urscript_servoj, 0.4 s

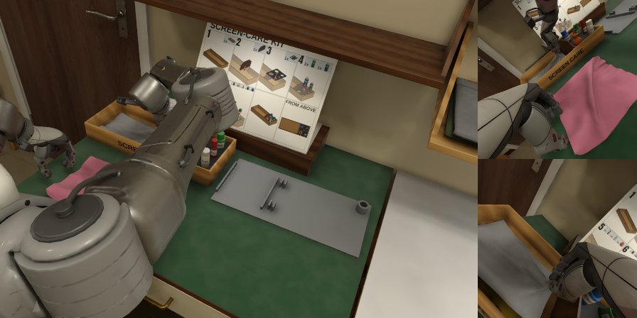R joints 87 11 -97 48 -116 48 -115, 758 91 69, 4 -4 -100, 99 12 3, 0, tips 18 44 133, 26 59 135, 6 59 135, -11 46 60. L joints 18 64 -51 136 22 -71 64, 480 262 64, -7 1 -100, -98 16 7, 40, tips 14 -23 134, 26 -79 136, 7 -79 135, -11 -43 71. Torso joints 737. Base. Camera -63 -428 800, 72 24 -65, 39 -92 9
servoj([1.5167, 0.1994, -1.6952, 0.8332, -2.0227, 0.8293, -2.0158]) # right
rq_move(255) # right
set_thumb([0.018, 0.044, 0.133]) # right
set_index([0.026, 0.059, 0.135]) # right
set_middle([0.006, 0.059, 0.135]) # right
set_ring([-0.011, 0.046, 0.060]) # right
servoj([0.3215, 1.1183, -0.8857, 2.3810, 0.3792, -1.2466, 1.1140]) # left
rq_move(157) # left
set_thumb([0.014, -0.023, 0.134]) # left
set_index([0.026, -0.079, 0.136]) # left
set_middle([0.007, -0.079, 0.135]) # left
set_ring([-0.011, -0.043, 0.071]) # left
set_torso([0.737])
set_base([0.000, 0.000, 0.0000])

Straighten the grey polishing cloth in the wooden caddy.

servoj([1.5186, 0.2062, -1.6908, 0.8414, -2.0167, 0.8291, -2.0175]) # right
set_thumb([0.019, 0.053, 0.130]) # right
set_index([0.025, 0.052, 0.133]) # right
set_middle([0.006, 0.055, 0.133]) # right
set_index([0.026, -0.078, 0.136]) # left
set_middle([0.007, -0.078, 0.135]) # left
set_base([0.000, 0.000, -0.0003])
